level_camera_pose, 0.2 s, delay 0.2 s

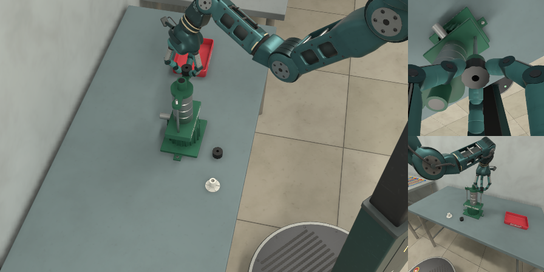R -51 1109 1102, 0 100 1, 98 0 21, 26, tips 0 -22 151, 18 10 151, -19 11 151. Base. Camera 1363, 0 79 61, 100 0 0
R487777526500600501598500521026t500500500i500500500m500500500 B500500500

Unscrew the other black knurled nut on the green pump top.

R487777526500600501545499589011t500515493i481489489m519489490
